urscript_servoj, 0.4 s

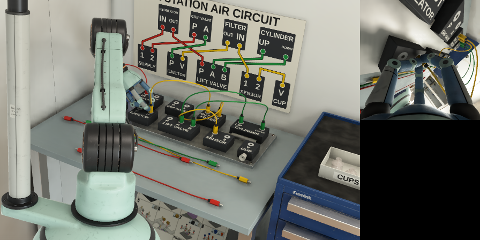R joints -26 53 65 -41 84 139, 544 108 60, -4 -69 -72, -10 -71 69, 1, tips 0 -3 140, 11 3 144, -10 3 144. Torso joints 261. Base. Camera -994 -445 934, 84 24 -49, 30 -95 6
servoj([-0.4518, 0.9170, 1.1264, -0.7163, 1.4617, 2.4195])
rq_move(254)
set_thumb([0.000, -0.003, 0.140])
set_index([0.011, 0.003, 0.144])
set_middle([-0.010, 0.003, 0.144])
set_torso([0.261])
set_base([0.000, 0.000, 0.0000])

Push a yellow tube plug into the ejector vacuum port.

servoj([-0.4526, 0.9179, 1.1238, -0.7156, 1.4616, 2.4193])
rq_move(223)
set_thumb([0.000, -0.021, 0.146])
set_index([0.018, 0.010, 0.146])
set_middle([-0.018, 0.010, 0.146])
